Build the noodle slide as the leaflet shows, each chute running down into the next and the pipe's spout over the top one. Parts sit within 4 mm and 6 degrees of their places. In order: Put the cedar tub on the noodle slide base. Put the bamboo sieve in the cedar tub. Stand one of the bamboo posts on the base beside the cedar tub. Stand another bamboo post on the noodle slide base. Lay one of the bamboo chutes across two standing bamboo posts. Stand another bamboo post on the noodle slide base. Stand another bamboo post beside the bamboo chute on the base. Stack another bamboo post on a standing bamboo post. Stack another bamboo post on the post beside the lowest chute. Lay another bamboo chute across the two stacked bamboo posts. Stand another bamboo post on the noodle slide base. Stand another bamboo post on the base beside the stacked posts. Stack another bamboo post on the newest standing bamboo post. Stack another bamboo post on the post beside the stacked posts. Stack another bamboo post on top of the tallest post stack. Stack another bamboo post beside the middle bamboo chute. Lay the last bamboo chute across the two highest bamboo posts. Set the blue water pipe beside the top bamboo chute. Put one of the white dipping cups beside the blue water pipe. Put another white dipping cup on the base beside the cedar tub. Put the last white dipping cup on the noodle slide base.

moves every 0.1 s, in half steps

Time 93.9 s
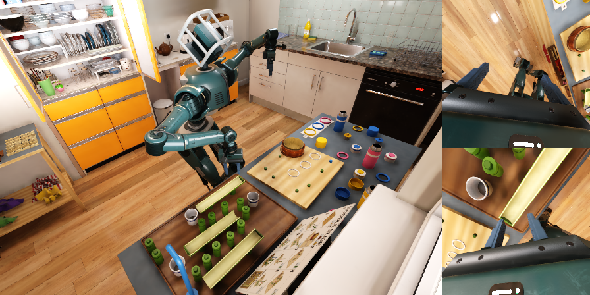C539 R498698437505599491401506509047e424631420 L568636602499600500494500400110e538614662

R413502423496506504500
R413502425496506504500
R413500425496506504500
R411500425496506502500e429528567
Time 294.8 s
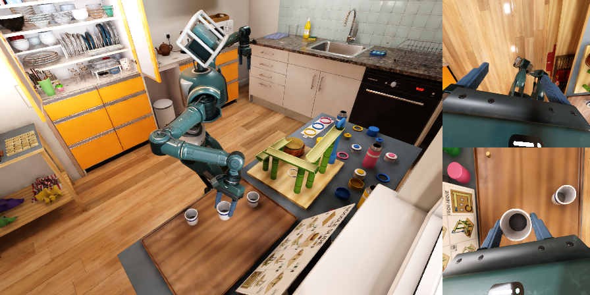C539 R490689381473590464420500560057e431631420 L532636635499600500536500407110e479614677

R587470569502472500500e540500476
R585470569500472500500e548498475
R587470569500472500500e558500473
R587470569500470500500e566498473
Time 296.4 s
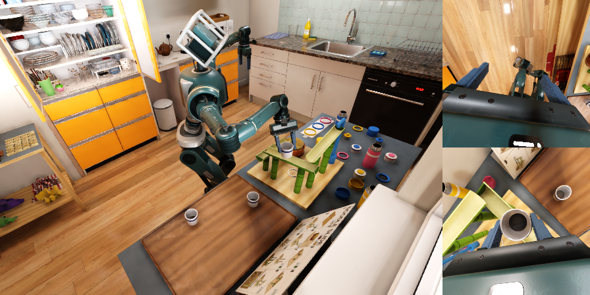C539 R565667442517590459402509481057e496626413 L532636635499600500536500407110e479614677

R587502575496470518500e609486549
R585516571496470514500e597494553
R581536569498472508500e581500553
R579554565498474502500e569510551
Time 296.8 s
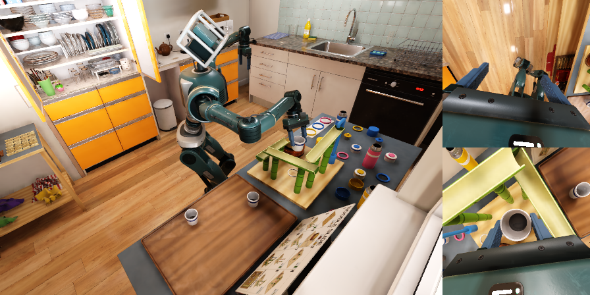C539 R582672457517590460408500461057e518625424 L532636635499600500536500407110e479614677

R577560563500474500500
R575566563500474500500
R575568563500474498500
R575568563500474498500
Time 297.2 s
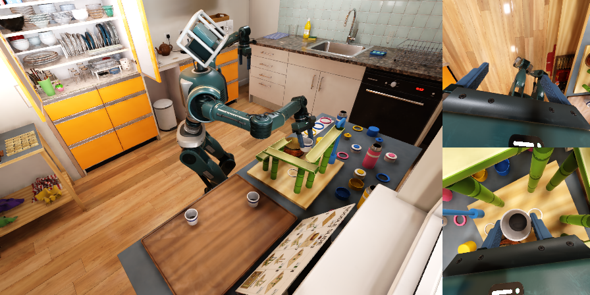C539 R598685470524590463417499444057e530629436 L532636635499600500536500407110e479614677

R575566561502476498500
R575566561502476498500
R575566561500474498500
R573564561500474498500
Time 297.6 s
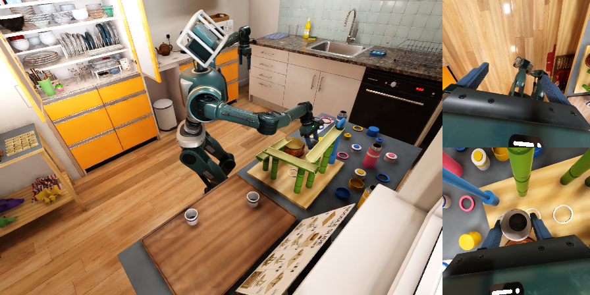C539 R614699483530590468428499430057e540636450 L532636635499600500536500407110e479614677

R569562557500478498500
R550560541500484498500
R528554522500490500500
R512532506
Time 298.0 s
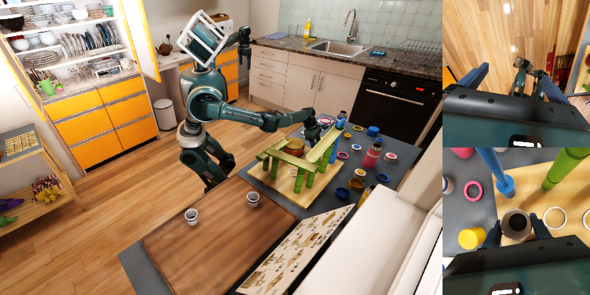C539 R622711491533590471436499423057e545642464 L532636635499600500536500407110e479614677

R504512500
hold
hold
R502516498
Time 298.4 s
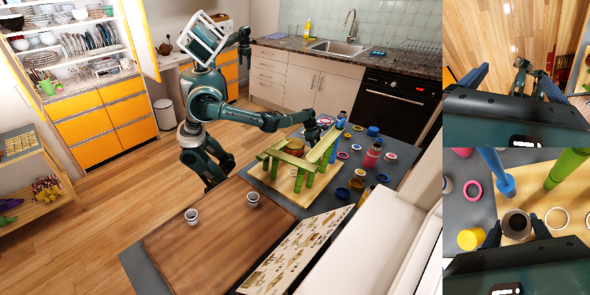C539 R623711491533590472436500423057e545643465 L532636635499600500536500407110e479614677

R502532496
R500532498
R500518498
R500510500
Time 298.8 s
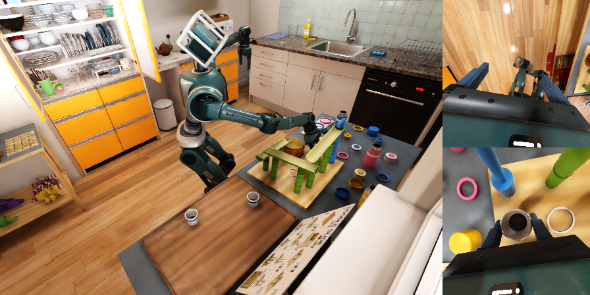C539 R623717491533590471436499423057e545646466 L532636635499600500536500407110e479614677

R500510500
hold
hold
R500502502502500500511
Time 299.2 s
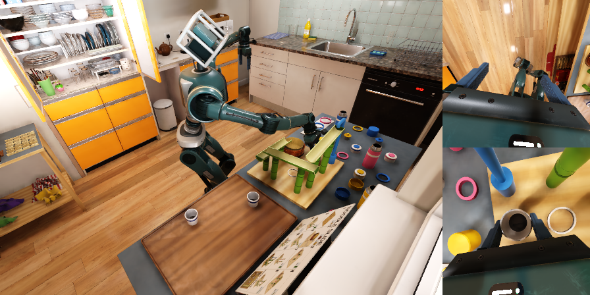C539 R623718491533590471436500423057e545646467 L532636635499600500536500407110e479614677

hold
hold
hold
R500496498
R500476498
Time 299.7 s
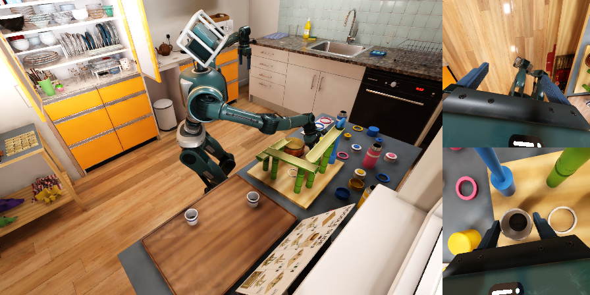C539 R623717491533590472436500423068e544646466 L532636635499600500536500407110e479614677

R498450498
R492428494
R480420486500500500505
R456426469500500502500
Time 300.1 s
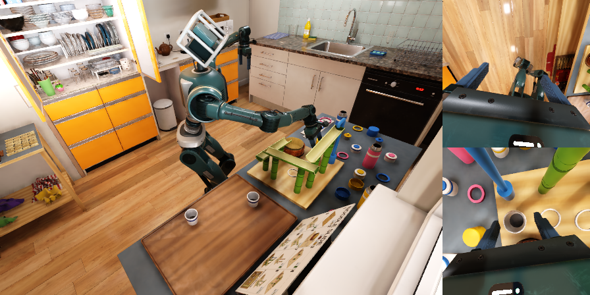C539 R620703489534590472436500423073e544639460 L532636635499600500536500407110e479614677

R437438453502500504500
R425444443502500504500
R419446439504500504500
R417446439504500504500
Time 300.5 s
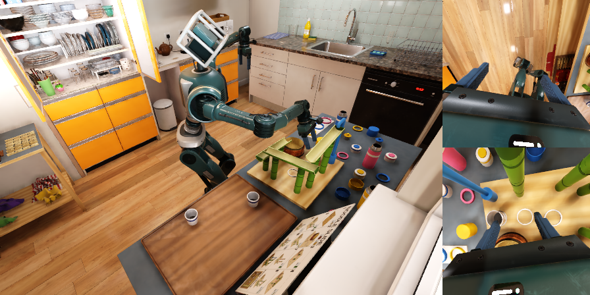C539 R607692479532591474436501423073e535633441 L532636635499600500536500407110e479614677

R417446439502500506500
R417446439502500506500
R417448439504500506500
R417452437
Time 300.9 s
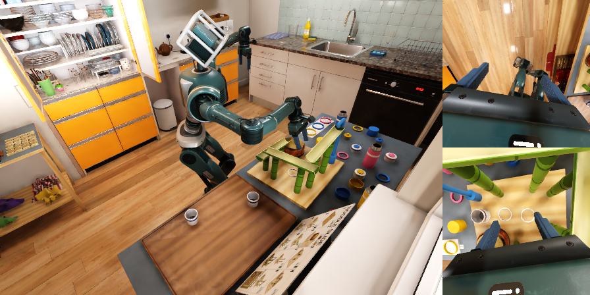C539 R587679464529593477436500423073e520628426 L532636635499600499536500407110e479614677

R417458437504500504500
R411474435504500506500
R409490433
R407500431502502506500
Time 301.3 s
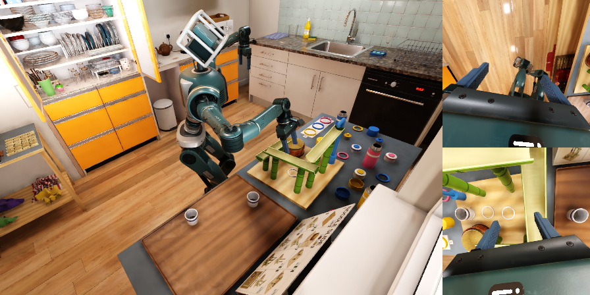C539 R571674453527594478436501423073e500627414 L532636635499600499536500407110e479614677

R407504431504502506500
R407504431504500506500
R407506431504500506500
R413514435
